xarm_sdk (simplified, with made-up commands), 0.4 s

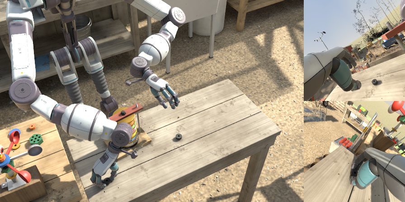R 764 -236 799, 1 0 -100, -2 -100 0, 27, tips 22 38 152, 33 85 154, 9 84 153. L 649 191 932, 60 14 -79, -77 -16 -62, 59, tips 22 -18 154, 33 -97 155, 9 -98 154. Base. Camera 1568 -449 2088, -61 36 -71, 55 83 -5
right.set_servo_cartesian([764.2, -235.9, 799.0, 179.9, -0.3, -1.1])
right.set_gripper_position(191)
right.move_thumb(22.2, 37.5, 151.6)
right.move_index(33.4, 85.0, 153.6)
right.move_middle(8.9, 84.3, 153.2)
left.set_servo_cartesian([648.7, 191.0, 932.0, -141.8, 0.6, -77.5])
left.set_gripper_position(419)
left.move_thumb(21.6, -18.3, 153.5)
left.move_index(33.3, -97.2, 154.5)
left.move_middle(9.3, -97.5, 154.4)
base.move(0.0, 0.0, 0.0)

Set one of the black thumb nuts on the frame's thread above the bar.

right.set_servo_cartesian([763.1, -239.3, 799.0, 180.1, 0.1, -1.0])
right.set_gripper_position(53)
right.move_thumb(25.2, 67.0, 140.5)
right.move_index(31.5, 66.3, 149.7)
right.move_middle(7.9, 68.4, 148.1)
left.set_servo_cartesian([650.3, 191.1, 932.8, -141.7, 0.6, -77.5])
left.move_thumb(21.7, -17.7, 153.5)
left.move_index(33.3, -97.4, 154.5)
base.move(-0.1, -0.1, 0.0)
